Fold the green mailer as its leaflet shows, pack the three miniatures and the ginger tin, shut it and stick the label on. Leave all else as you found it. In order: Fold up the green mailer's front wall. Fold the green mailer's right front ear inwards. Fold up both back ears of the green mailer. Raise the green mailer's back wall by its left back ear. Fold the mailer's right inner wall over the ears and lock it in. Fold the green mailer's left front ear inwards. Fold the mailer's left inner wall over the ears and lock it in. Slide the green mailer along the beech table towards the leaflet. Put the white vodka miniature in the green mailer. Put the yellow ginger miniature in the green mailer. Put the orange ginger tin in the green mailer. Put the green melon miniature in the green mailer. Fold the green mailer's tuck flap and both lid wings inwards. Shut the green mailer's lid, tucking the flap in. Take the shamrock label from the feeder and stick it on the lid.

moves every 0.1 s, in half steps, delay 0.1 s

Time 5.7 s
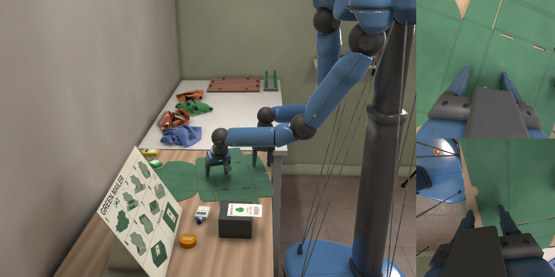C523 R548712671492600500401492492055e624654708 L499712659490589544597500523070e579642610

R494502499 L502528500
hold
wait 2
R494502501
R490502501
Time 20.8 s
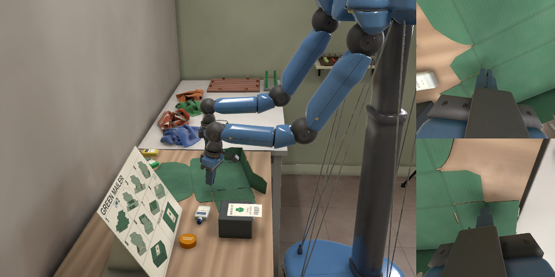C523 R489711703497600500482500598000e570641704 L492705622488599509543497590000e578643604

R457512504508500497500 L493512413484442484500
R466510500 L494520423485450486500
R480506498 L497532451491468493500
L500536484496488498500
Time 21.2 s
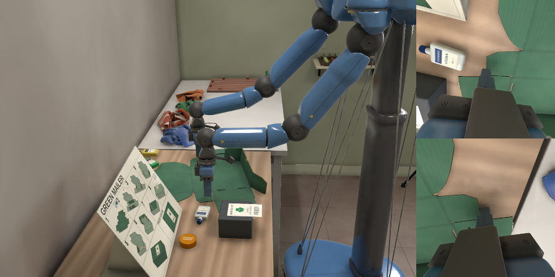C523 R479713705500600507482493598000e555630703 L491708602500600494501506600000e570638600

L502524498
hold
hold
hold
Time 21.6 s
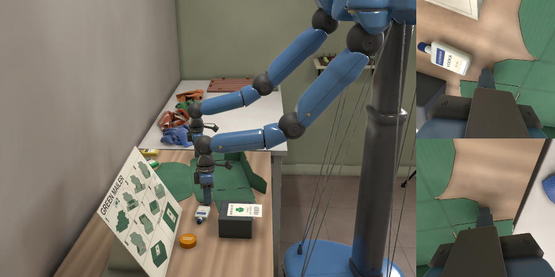C523 R478714704500600507482493598000e554629703 L491713600501600493495507600000e568636600

R501506494 L500506504
R501510490 L499510508
R501506488 L499508512
R501506486 L499502512
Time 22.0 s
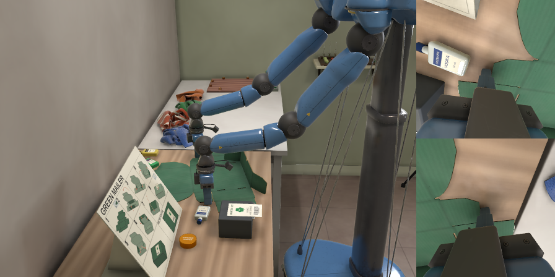C523 R478714704499600507482493598000e554628702 L490714601501600493496507600000e567636600

R501504488500498502500 L497502510500500502500
R501504488497498506500 L497500508501502506500
R501502490495498514500 L497498508503502514500
R501500490490498521500 L499496508504502523500
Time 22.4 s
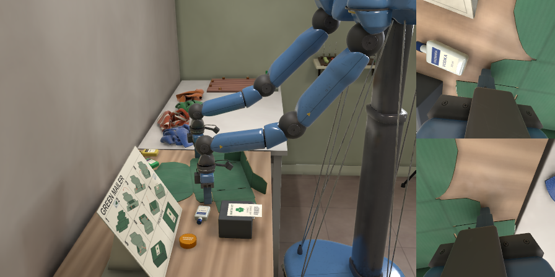C523 R478714703497600508482492598000e556630702 L490714602499600492495508600000e568637601

R503498490486500521500 L499496510509500525500
R503498490480502516500 L499496510516498520500
R503500488478504514500 L499496510518496518500
R501500488479504512500 L497496510518496516500
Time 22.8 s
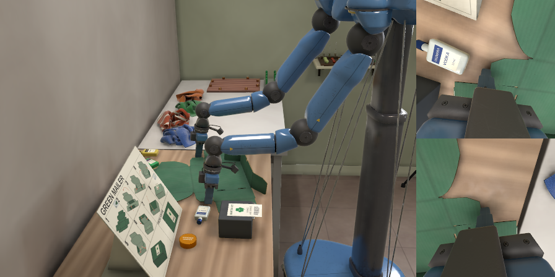C523 R478714703484599501484496599000e566639704 L490714602485599495493504600000e579644599

R501500490477506506500 L499498510521494512500
R503498490476508499500 L499496510523492508500
R503498490476508497500 L499496510524492505500
R501496492474508497500 L499496510524492503500
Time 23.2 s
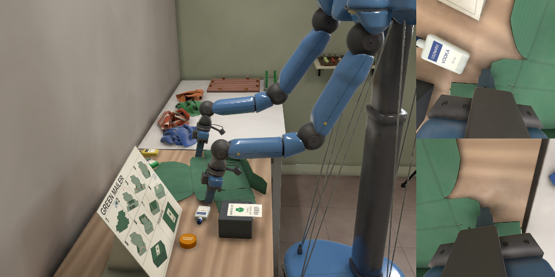C523 R478713702478597486489512599000e570641707 L490713602475597509487488598000e584646597

R501494490470508495500 L499494510530494503500
R503492488468504495500 L499490512532496501500
R503494488478502496500 L499492510522498500500
hold
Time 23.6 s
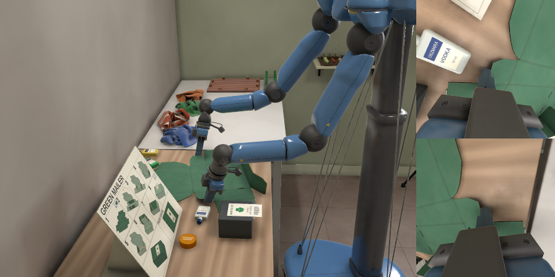C523 R478712702480593468495531595000e568639711 L490712603473593526483469594000e585647594

hold
hold
R502488480488498499500 L498488520512502501500
R501474468478494498500 L495474532522504502500
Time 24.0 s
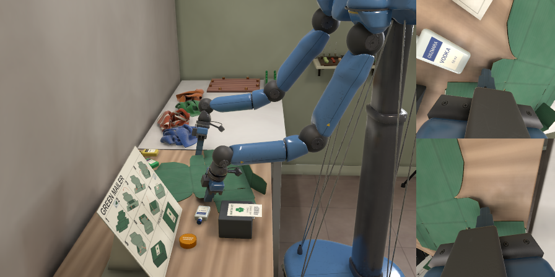C523 R478711702480592466496534594000e567639711 L490711603473592529483466593000e585646593

R501472456484488500500 L489470543515512506500
R501478448494480503500 L487476551505520507500
R497476453500480504500 L485474545500520504500
R499474456502486502500 L487470543498514500500
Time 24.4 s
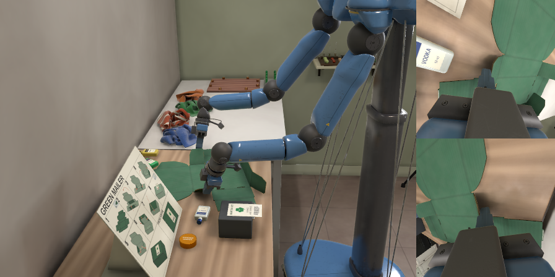C523 R479705694483588456487542590000e566638711 L489705610473588539492458590000e583646594

R505476452502492498500 L493474548498508496500
R508480447501496492500 L495482552501504494500
R508492445501500490500 L494494554501500490500
R506504446501500492500 L494506554501500490500
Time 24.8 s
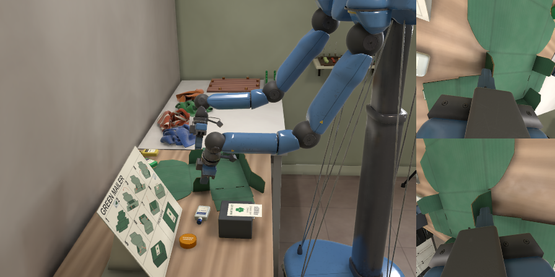C523 R479701684488589456482541589000e565638707 L486700620478589540498459591000e579644597

R505518448501500494500 L492516553
R505526452 L495526548502500498500
R506534462 L496534538
R505534472 L499534528
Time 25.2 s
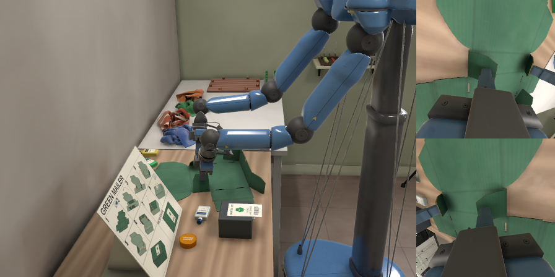C523 R480704672492590457484541590000e563637702 L485704632483590540495458591000e574641601

R504522484 L499520514
R500504496 L500504504
R499486510 L501486492
R498472520 L504474482
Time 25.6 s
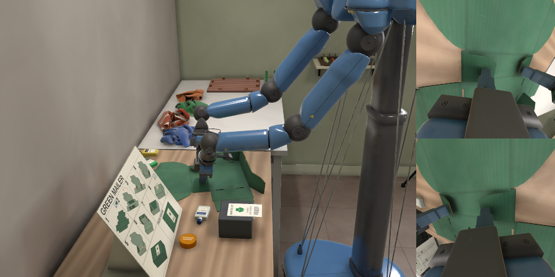C523 R481709668492590457484542589000e562636700 L485709635483590541495458591000e573640603

R497468526 L505470472
R497472532 L503470468
R496478538500500502500 L504476462500500502500
R496482540500500504500 L504484460500500504500
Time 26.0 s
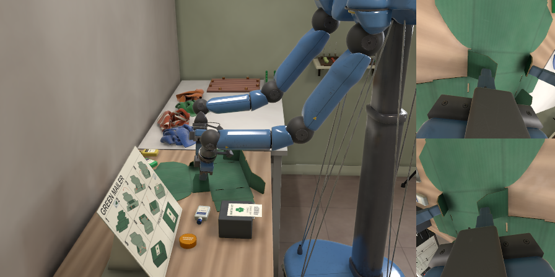C523 R480703674492590457484542589000e564637702 L485702630483590541495458591000e575641600

R496490542499500506500 L506492458499500506500
R495498544499500506500 L507496456497500508500
R495506544499500508500 L507504456497500508500
R496504540497500508500 L504506460497500506500
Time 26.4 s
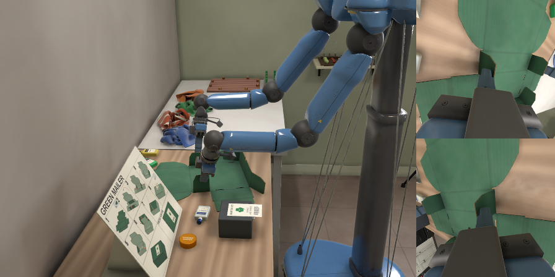C523 R479700682489589456482541589000e565638706 L486700622479589540497458591000e579644597

R499474532496500504500 L503486470485498492500
R506442517494498499500 L499460486470496479500
R526438485492498499500 L498458504463496472500
R545452452488498499500 L496470516461496470500
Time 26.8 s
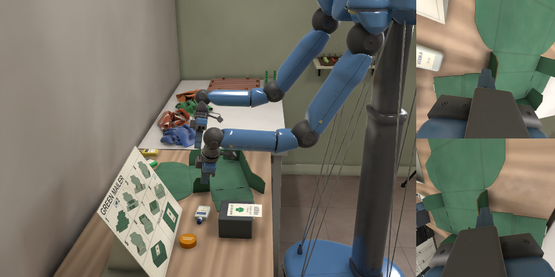C523 R479695690486587453480544588000e567639710 L487697614483594529494470595000e577643597

R560474424488496497500 L495484526463498474500
R568492407488496497500 L495494532470498479500
R571502401488498497500 L498498520483498488500
R569502403488498499500 L499498506
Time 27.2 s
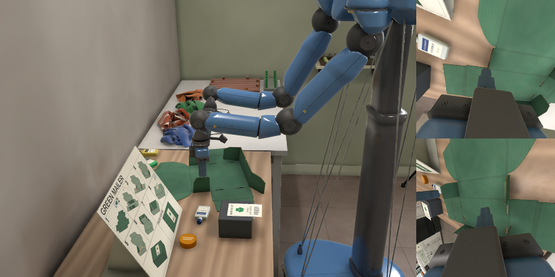C523 R491688675488584446479551584000e578645705 L486693619502600503489498599000e564633606

R561500416490498499500 L502500500500500500500
R547500435492498499500
R526500467
R507500491
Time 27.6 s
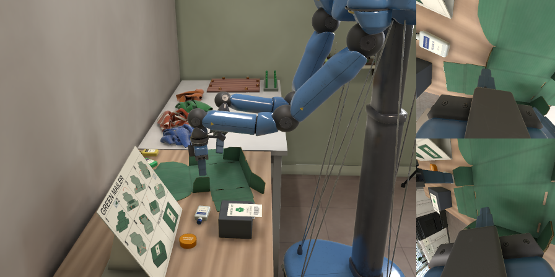C523 R504689657489580441479557580000e589650701 L486693620504600500488500599000e563632607

hold
hold
hold
hold
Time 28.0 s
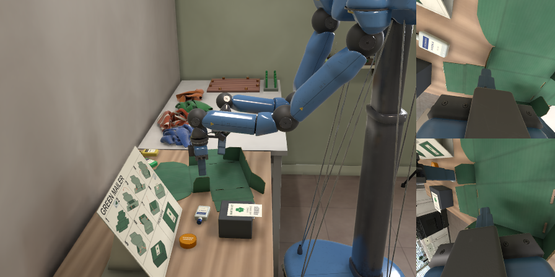C523 R505689656490579440479557579000e590650701 L486693620503600500488500599000e563632607

L502498498
R502498500
R500498500 L500498498
hold
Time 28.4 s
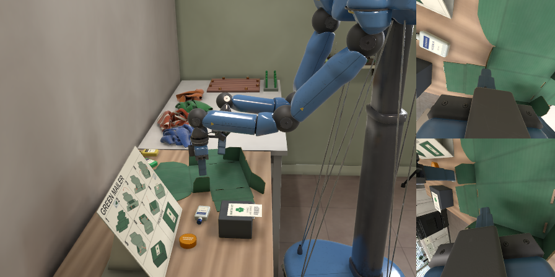C523 R505688656490579440478557579000e590650701 L486693620503600500488500599000e563632607

hold
hold
R502518484 L500500500500500500532
R501538468
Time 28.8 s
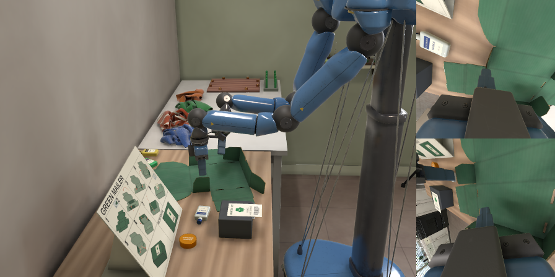C523 R505689655489579440479557579000e590650701 L486693620503600500488500599000e563632607

R502554458 L496504504
R501560456 L491512505
R502562464 L493526505
R501558476 L498540504
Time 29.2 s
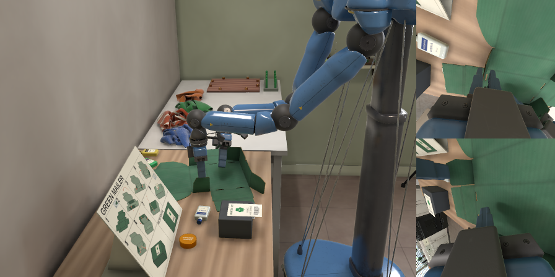C523 R505701646490579440478557579000e589650699 L485695621503600500488500599023e562631607

R501550488 L501542506
R500540496 L501536508
R500528500 L499522506
R500522502
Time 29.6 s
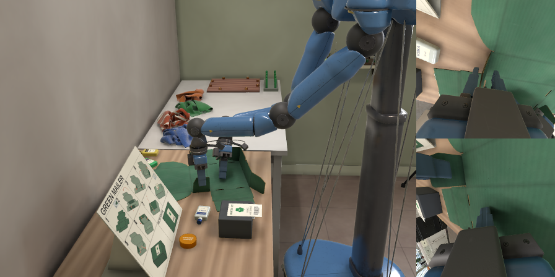C523 R505712644490579440478557579000e587649697 L485703622504600500488500599032e560630608

R502522502500500500500
R502526502
R502528502
hold
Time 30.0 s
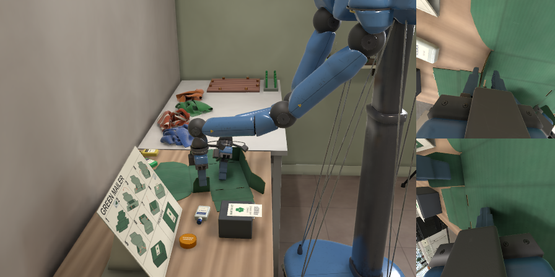C523 R505712644489578439478558578000e586649697 L486703622503600500488500599032e560629608

hold
hold
hold
L492504499
L488506501
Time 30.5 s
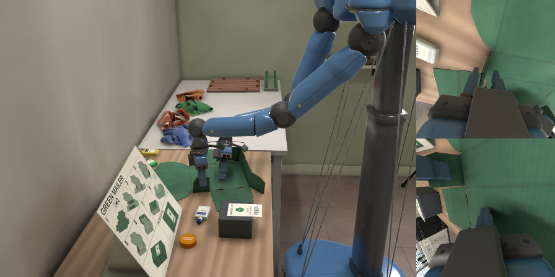C523 R505712644490578438478559578000e586649697 L485703622503600500488500599032e560629608

hold
hold
hold
L496504500500500498474
hold
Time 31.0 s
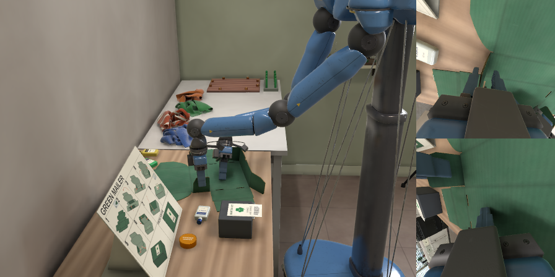C523 R505712644490578438478559578000e586649697 L485704622503600500488500599032e559628608

L494502499500500500500
hold
hold
hold
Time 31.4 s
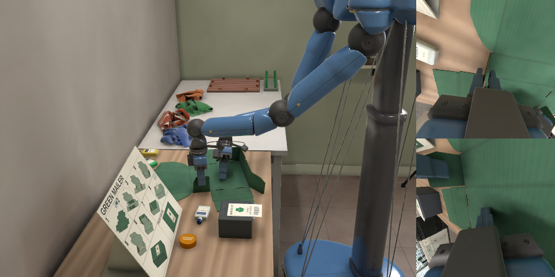C523 R505712644490578438478559578000e586649697 L485704622503600500488500599009e559628608

hold
hold
L500502500500500504497
L510496503497500514500
L521492506496500520500
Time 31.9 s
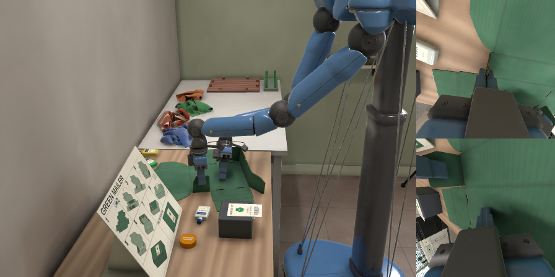C523 R505712644490578438478559578000e586649697 L485704622502600500489500599006e560630608

L530492505498500522504
L534496506498500522500
L536500506496500520500
L536506506496500520500
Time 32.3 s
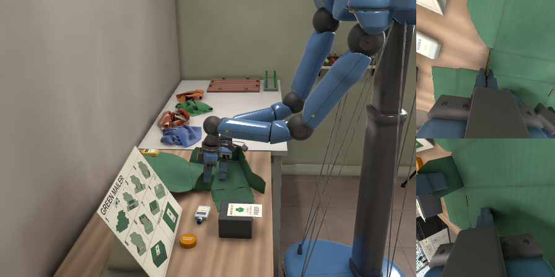C523 R505712644490578438478559578000e586649697 L490701623483598498488500599006e578642607

L536512506498502520500
L536518504498502520500
L534524504496502520500
L530532503496500520500
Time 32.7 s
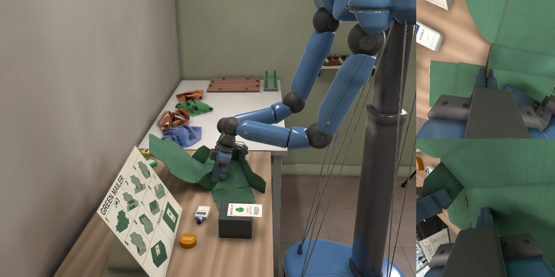C523 R505712644490578438478559578000e586649697 L497702624465594496488500599007e594650605

L524538503498500520500
L522542502498500516500
L518546500
L512546499
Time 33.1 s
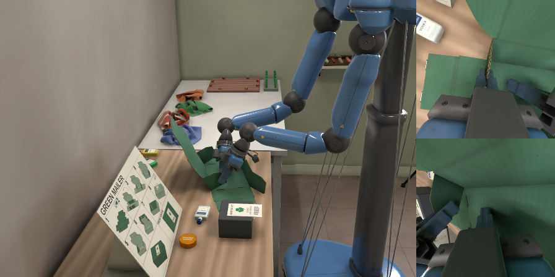C523 R505712644489578438478559578000e586648697 L504705625450586494488500599006e608653602

L506544499
R502524502 L500542498
R502518502 L494540497
R501514508 L487534505
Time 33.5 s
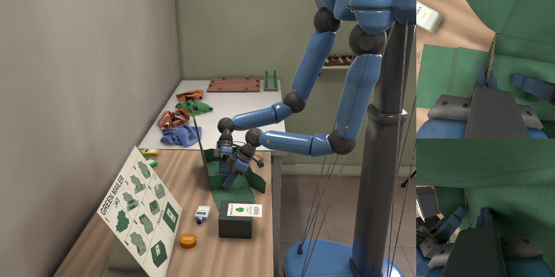C523 R505712644489578438478558578000e586649697 L508710625449586494488500599007e611654601

R499514524 L484526520
R498516538 L486522535
R497516546 L490522541
R497516548 L489520543
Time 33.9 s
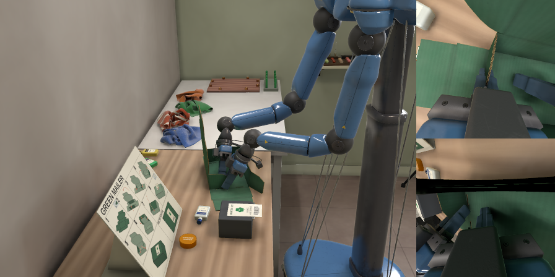C523 R504712647489578439478558578000e586649698 L506712628450586494488500599006e609653602

R497516550 L491520543
R498516538 L492520533
R498516516 L495520510
R501504508506500497500 L498520496
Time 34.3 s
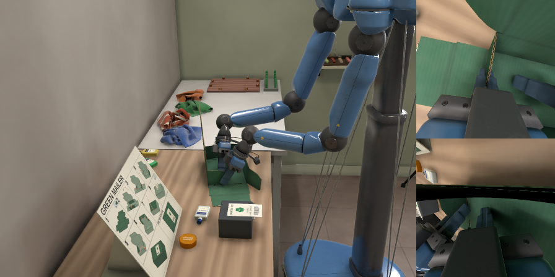C523 R504712654489578438478559578000e587649701 L505712636450586494488500599006e605653605

R502476516510500497500
R505448529516500498500
R501422532518500498500
R502416540519500496500
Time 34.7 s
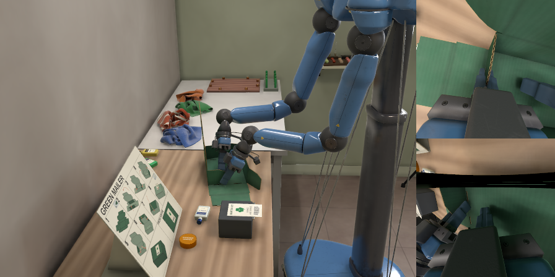C523 R505706659490582444479554582000e589650701 L505712637450586494488500599006e606653605

R500416554521500496500
R496434574523500494500
R491464602525500495500
R487488621525498495500
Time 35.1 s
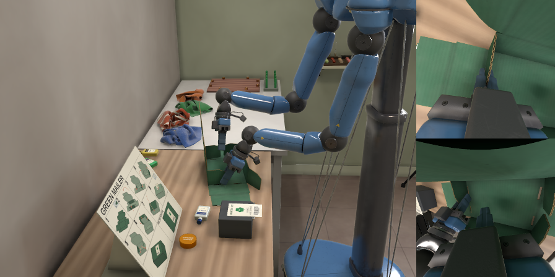C523 R505689670492590457480541589000e588650702 L505712637449586495488499599006e605653605

R486500629525498495500
R486508631524500497500
R486512631524500497500
R487520625525500495500
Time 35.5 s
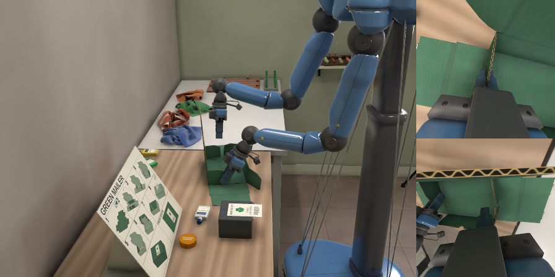C523 R503687698495596474481525595000e584648707 L505712637449586495488499599006e606653605

R486534617525500495500
R486550609524500497500
R488562599523500496500
R489568581520500498500
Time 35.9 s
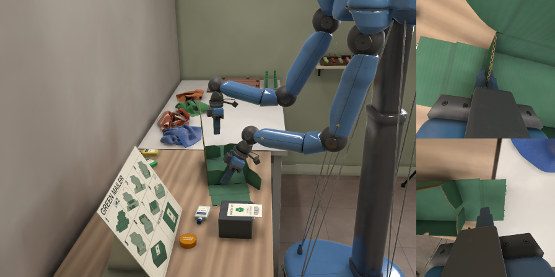C523 R501694724498600491481509598000e579646713 L505712637449586495488499599006e606653605

R492568561516500498500
R492562541512500499500
R494552519
R498538504
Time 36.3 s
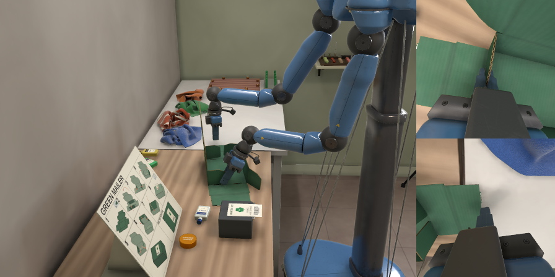C523 R499708738500600502481498598000e576644716 L505712637449586495488499599006e606653605

R498518498
hold
hold
R496502500
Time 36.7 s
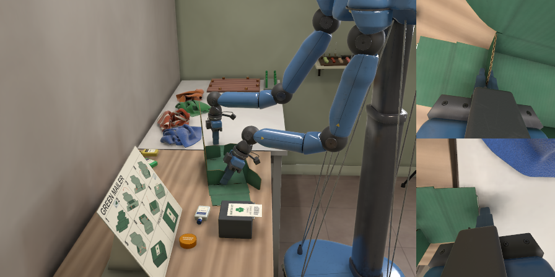C523 R499713739499600503481497598000e576644716 L505712637449586495488499599006e606653605

hold
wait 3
R494504499
hold
hold
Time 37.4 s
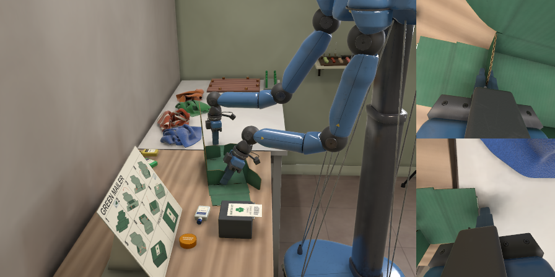C523 R499714739499600503481497598000e575643716 L505712637449586495488499599006e606653605

hold
R512502499500506498500
R524502499500510498500
R517508496
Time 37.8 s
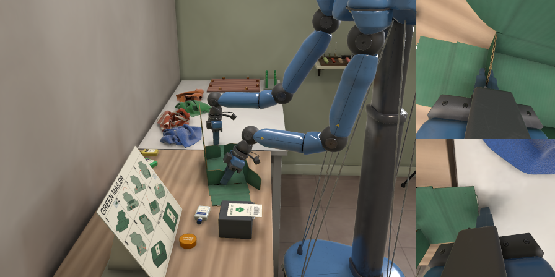C523 R501714739500600503484497599000e576644716 L505712637449586495488499599006e606653605

R503512490500502500500
R497510488
R498508484
R497506486500500502500
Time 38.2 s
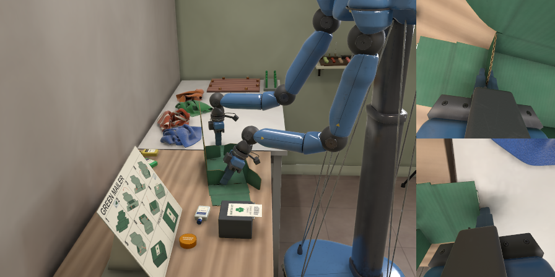C523 R503714738499600504486496599000e579645715 L505712637449586495488499599006e605653605

R499504492499500506500
R499502492495498514500
R499500492492500519500
R499500492485504525500
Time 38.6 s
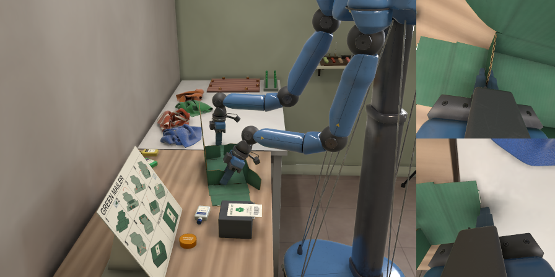C523 R503714737492600502486496599000e582647714 L505712637450586494488500599006e606653605

R499498492479508524500
R499498492478510516500
R497498492481508508500
R497498494481508504500
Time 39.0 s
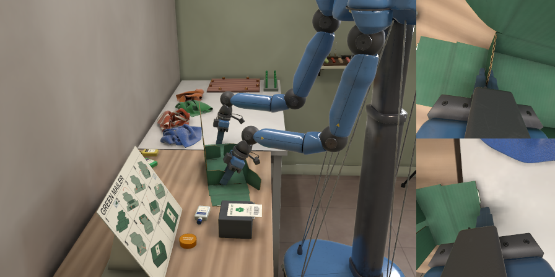C523 R503713736477597491493508599000e590650714 L505712636449586494488500599006e606653605

R499496494481510504500
R497492492479510508500
R497486490477508512500
R496478485482506514500 L500520498
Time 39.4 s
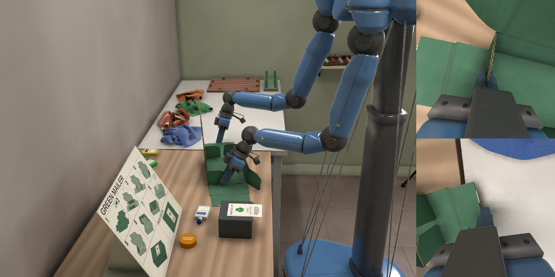C523 R503711736471593479499522598000e592650716 L505712636449586494488500599006e606653605

R496474481489502513500
R498480480493492507500
R500488480494482501500
R502492482494476501500
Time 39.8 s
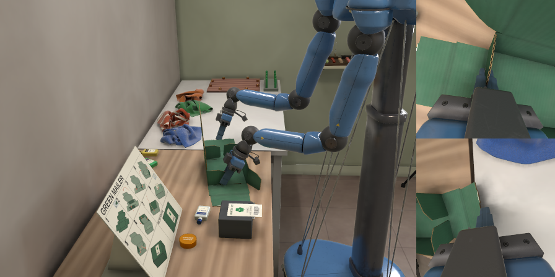C523 R503706734464589472495528596000e595651715 L505712636449586494488500599006e605653605

R504494482494476499500
R504496478486480495500
R503500474479486490500
R501514472475488489500
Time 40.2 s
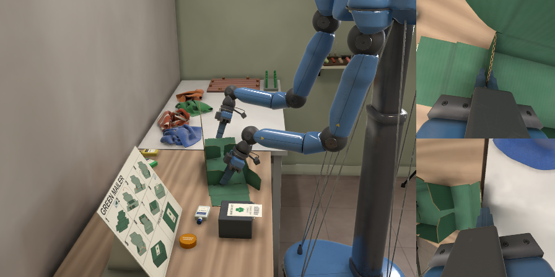C523 R503703731470587461481535592000e592650717 L505712636449586494488500599006e606653605

R501530468473488491500
R502536458467488488500
R506536446463486488500
R499516454469488493500
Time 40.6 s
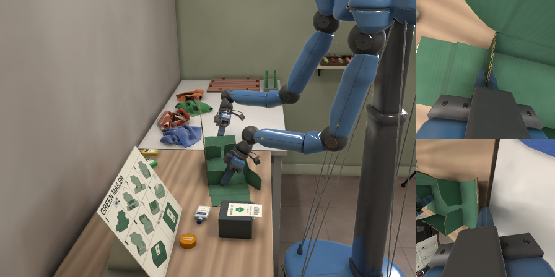C523 R504707726479578440477555580000e585647722 L505712636450586493488501599006e605653605

R498494464474492497500
R499478472479494506500
R501468476485494512500
R501466474488496515500
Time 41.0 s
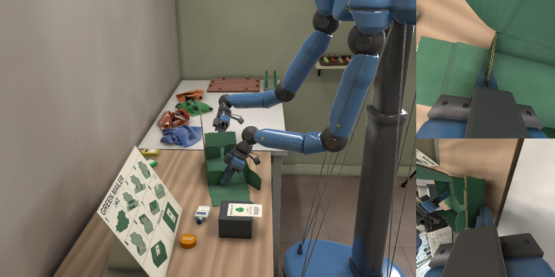C523 R504704718482565426472568567000e581644725 L505712636449586494488500599006e606653605

R499466472492496515500
R499468468494496515500
R499472470494498515500
R500486482495498510500
